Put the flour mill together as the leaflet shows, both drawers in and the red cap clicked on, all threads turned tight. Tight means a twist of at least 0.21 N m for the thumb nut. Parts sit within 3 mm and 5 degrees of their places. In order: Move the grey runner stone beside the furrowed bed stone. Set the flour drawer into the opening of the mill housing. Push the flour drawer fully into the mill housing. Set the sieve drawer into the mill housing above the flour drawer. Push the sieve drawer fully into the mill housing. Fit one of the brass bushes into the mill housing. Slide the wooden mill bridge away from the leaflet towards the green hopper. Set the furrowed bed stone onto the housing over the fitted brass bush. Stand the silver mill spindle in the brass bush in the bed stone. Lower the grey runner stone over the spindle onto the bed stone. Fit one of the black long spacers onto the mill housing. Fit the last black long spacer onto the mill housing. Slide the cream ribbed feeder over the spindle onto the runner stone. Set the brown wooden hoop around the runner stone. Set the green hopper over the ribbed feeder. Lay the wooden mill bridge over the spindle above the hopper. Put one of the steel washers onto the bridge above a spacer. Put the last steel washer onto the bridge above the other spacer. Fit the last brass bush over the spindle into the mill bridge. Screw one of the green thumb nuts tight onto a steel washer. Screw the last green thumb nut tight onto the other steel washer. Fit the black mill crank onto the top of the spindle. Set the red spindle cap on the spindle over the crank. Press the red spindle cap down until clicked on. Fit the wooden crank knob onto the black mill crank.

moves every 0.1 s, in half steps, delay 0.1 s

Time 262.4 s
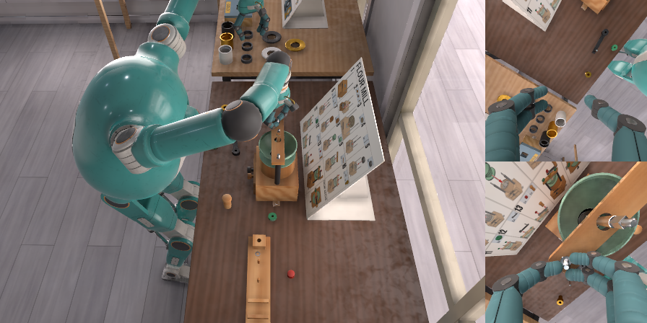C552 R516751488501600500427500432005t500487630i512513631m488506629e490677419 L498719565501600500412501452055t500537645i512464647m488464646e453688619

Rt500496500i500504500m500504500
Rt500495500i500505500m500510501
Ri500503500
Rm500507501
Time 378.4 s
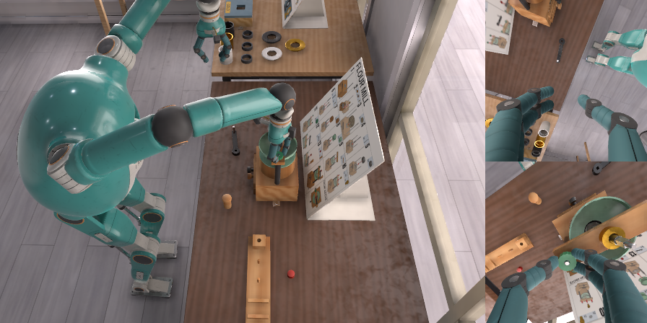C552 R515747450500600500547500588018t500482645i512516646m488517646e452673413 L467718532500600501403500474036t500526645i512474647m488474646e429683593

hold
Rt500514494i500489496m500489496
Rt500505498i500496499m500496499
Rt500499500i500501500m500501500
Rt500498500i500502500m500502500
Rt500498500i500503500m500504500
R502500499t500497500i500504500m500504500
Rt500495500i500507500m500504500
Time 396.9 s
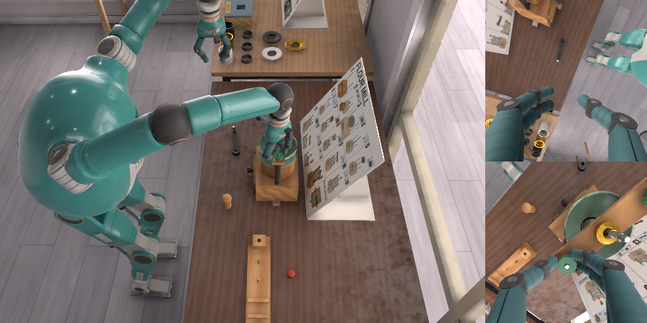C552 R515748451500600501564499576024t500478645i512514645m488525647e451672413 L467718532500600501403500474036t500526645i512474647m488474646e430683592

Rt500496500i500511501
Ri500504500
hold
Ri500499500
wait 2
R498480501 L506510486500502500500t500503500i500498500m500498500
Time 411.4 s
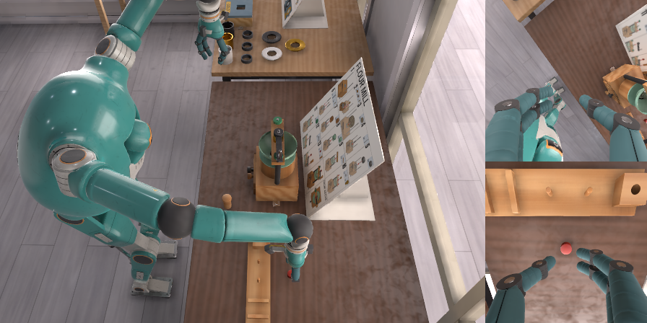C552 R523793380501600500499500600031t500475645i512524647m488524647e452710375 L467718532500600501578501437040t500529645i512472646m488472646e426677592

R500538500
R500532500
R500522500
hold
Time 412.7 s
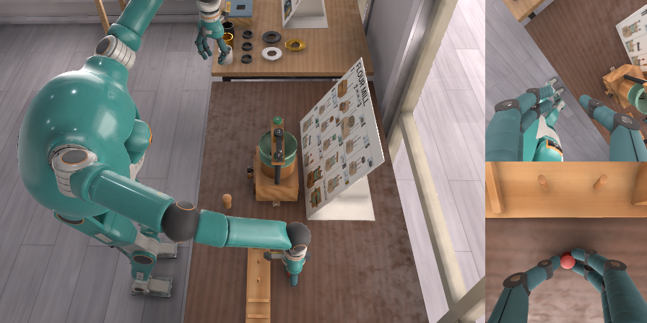C552 R523803379500600500499500600013t500485644i512515646m488515646e453716376 L467718532500600501578501437040t500529645i512472646m488472646e426678592

hold
hold
R496482502m500488495
R488462506
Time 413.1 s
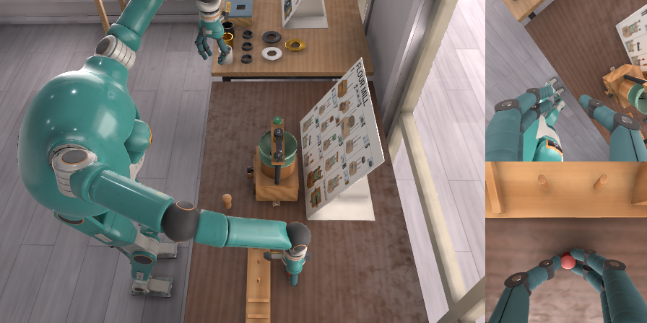C552 R523803379500600500499500600011t500486644i512514646m488513646e453716376 L467718532500600501578501437040t500529645i512472646m488472646e426678592

R468444521500498500500
R448438535500496500500e467422465
R439434547500494500500
R439434556499490503500
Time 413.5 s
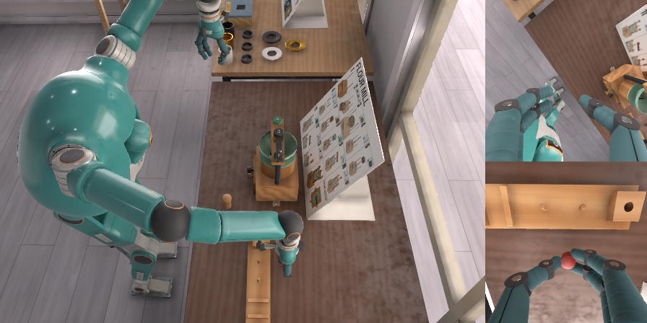C552 R516792384501600500498500600011t500486644i512514646m488513646e448703370 L467718532500600501578501437040t500529645i512472646m488472646e426677592

R444436562499488503500
R449432568501486502500
R457432571501486502500
R464430574501486502500
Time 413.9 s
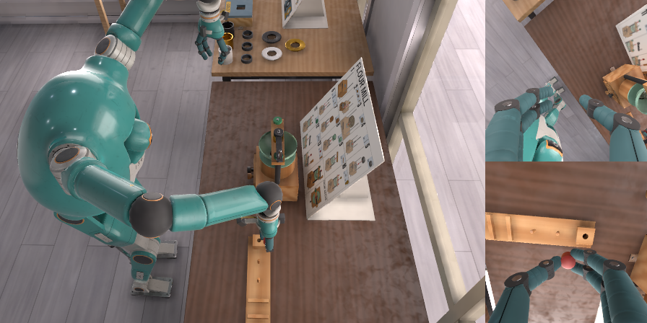C552 R504777397501600499489501599011t500486644i512514646m488513646e441690366 L467718532499600501578501437040t500529645i512472646m488472646e426677592

R469430576501486502500
R474428578500486500500
R482428579498486501500
R489430580499486503500e512464546
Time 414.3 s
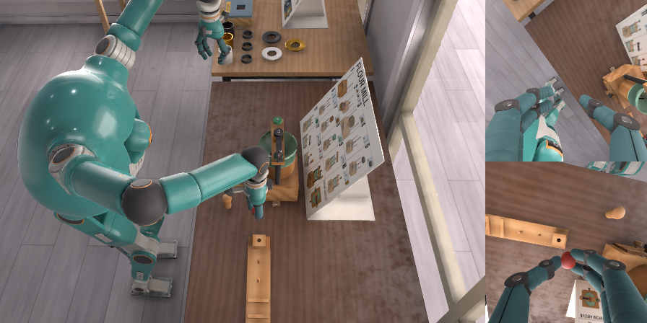C552 R497762414501600499479501598011t500486644i512514646m488513646e440682369 L467718532500600501578501437040t500529645i512472646m488472646e426677592

R497430582501486502500e513464552
R504432583500486500500
R509432585500486500500
R516436584500486500500
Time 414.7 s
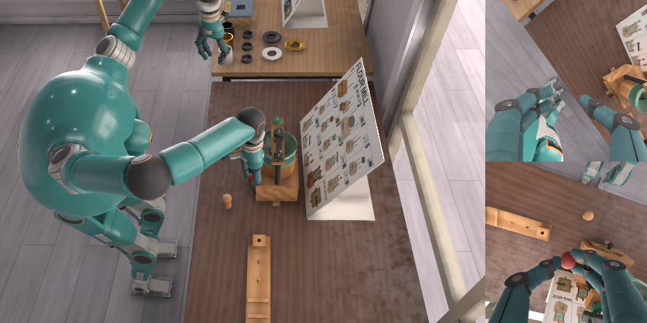C552 R496747432500600499468501595011t500486644i512514646m488513645e443674381 L467718532500600501578501437040t500529645i512472646m488472646e426677592

R525440586500486500500
R535446587500486500500
R546456587500488500500
R555470582500490500500
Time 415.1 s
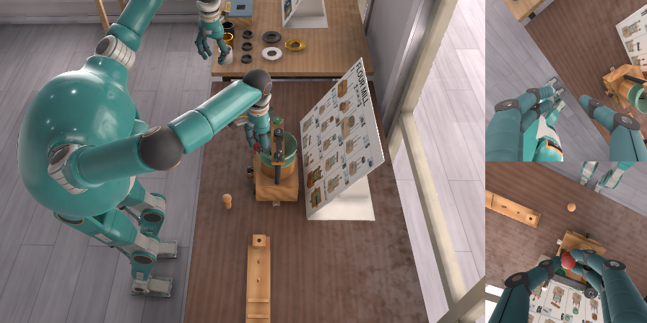C552 R502733451500600499459501591011t500486644i512514646m488513645e448672398 L467718532500600501578501437040t500529645i512472646m488472646e426677592

R556490570502492499500
R552510554
R540522534499498498500
R524522517
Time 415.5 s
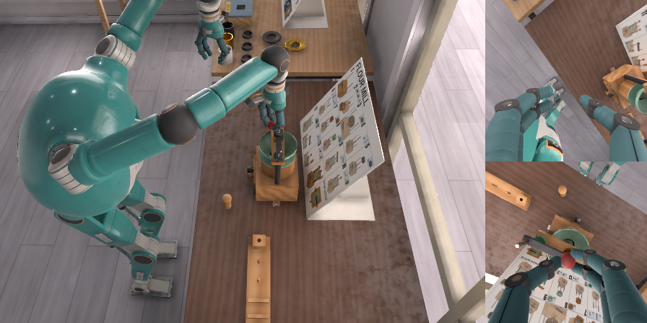C552 R513731466500600499453500589011t500486644i512514646m488513645e454678420 L467718532500600501578501437040t500529645i512472646m488472646e426677592

R512514505
R504504500502500499500
hold
hold
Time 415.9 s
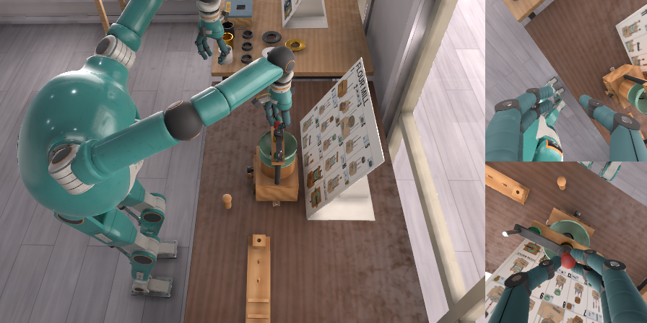C552 R516734468500600499453501588011t500486644i512514646m488513645e455682425 L467718532500600501578501437040t500529645i512472646m488472646e426677592

R504506498499500498500
R505512497
R504514496499502498500
R502512499
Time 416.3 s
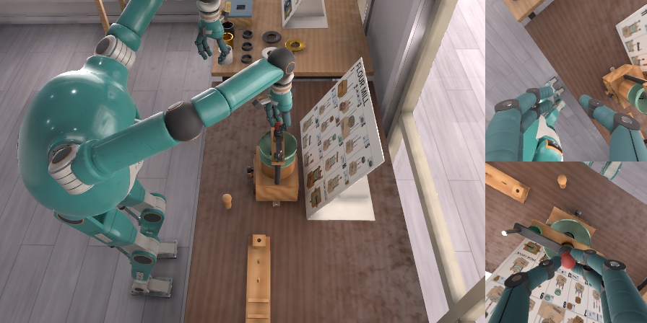C552 R517735468501600499453501588011t500486644i512514646m488513645e456682425 L467718532500600501578501437040t500529645i512472646m488472646e426677592

R500510500
R500510500
hold
hold
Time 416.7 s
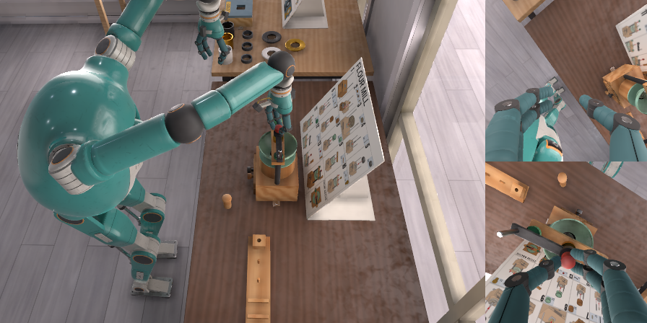C552 R517738468501600499454502589011t500486644i512514646m488513645e456683424 L467718532500600501578501437040t500529645i512472646m488472646e426677592

hold
hold
R500504500t500521489i500482493m500484494
R500510500t500522488i500482492m500484493
R500512500m500483493
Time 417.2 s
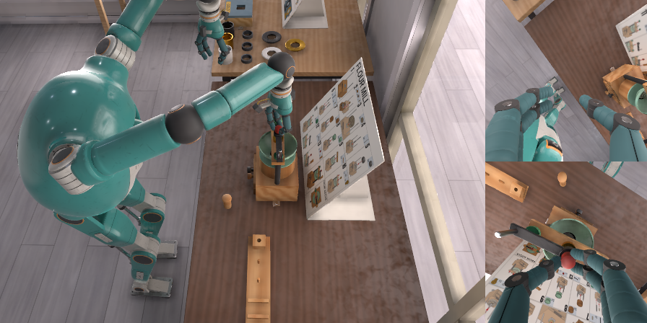C552 R517738468501600499453502588010t500486644i512514646m488513646e456683424 L467718532500600501578501437040t500529645i512472646m488472646e426677592

R500512500t500522489i500482492m500484493
hold
hold
R502506499t500523488i500482492m500483493
R500502500
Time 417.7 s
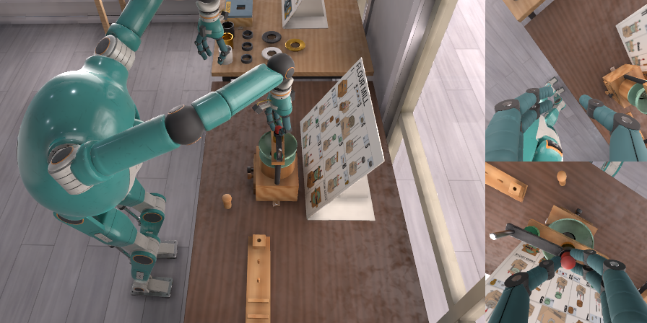C552 R517739468502600499454501589010t500486644i512514645m488513645e456683423 L466718532500600501578501437040t500529645i512472646m488472646e426677592

R500498500
R500494500
R500494500
hold
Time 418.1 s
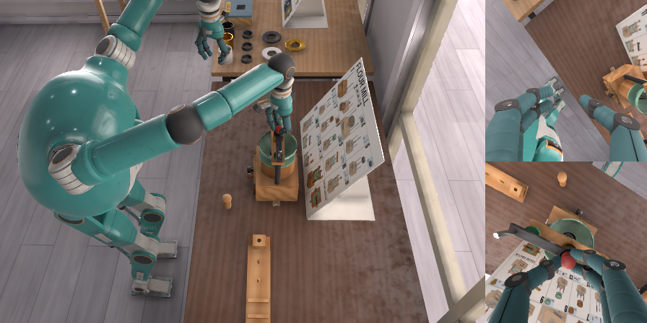C552 R517738468501600499454502589010t500486644i512514645m488513645e456683424 L467718532500600501578501437040t500529645i512472646m488472646e426678592

hold
hold
R500506500
R500512500
R500514500
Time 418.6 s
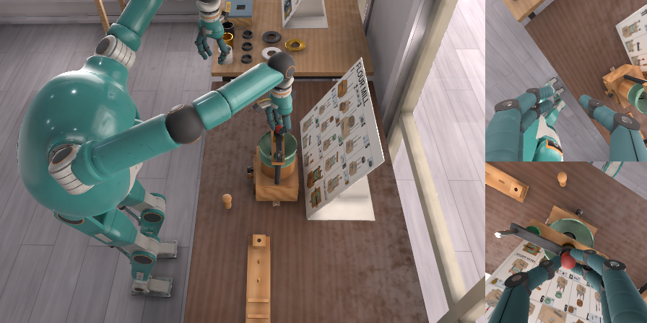C552 R517738468501600499453502588010t500486644i512514645m488513645e456683424 L467718532500600501578501437040t500529645i512472646m488472646e426677592

R500516500
hold
R501516497
hold
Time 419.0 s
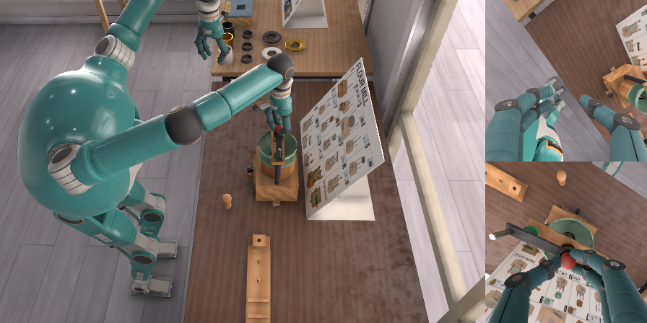C552 R517739468502600499454501589010t500486644i512513645m488513645e456683423 L466718532500600501578501437040t500529645i512472646m488472646e426677592

hold
R502510499
R502504499
R500498500
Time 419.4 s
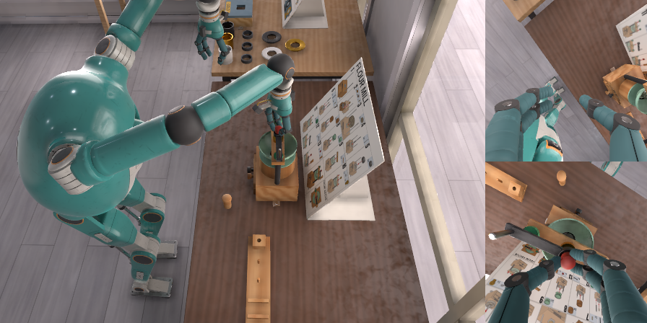C552 R517739468501600500454501589009t500486644i512513645m488512645e456684423 L466718532500600501578501437040t500529645i512472646m488472646e426677592

R499494498
R500494500
R500496500
hold
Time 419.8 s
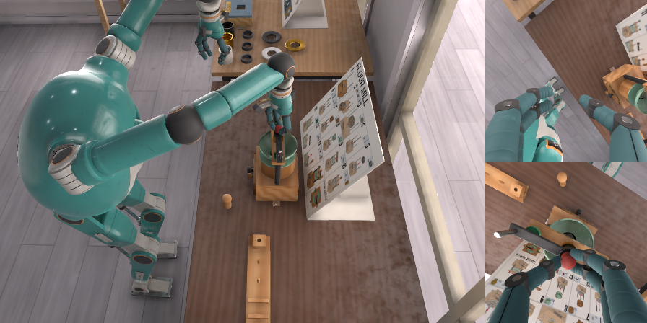C552 R517738468501600499454502589010t500487644i512514645m488513645e456683423 L467718532500600501578501437040t500529645i512472646m488472646e426677592

hold
R500508500
R500514500
R502516499
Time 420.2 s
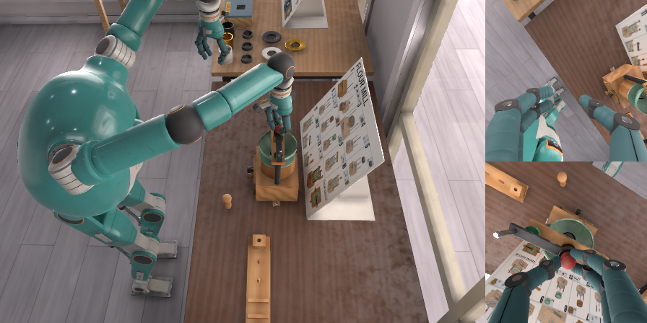C552 R517739468501600499453502588010t500486644i512514645m488513645e456683423 L467718532500600501578501437040t500529645i512472646m488472646e426677592

R502518499
hold
R501518497
hold
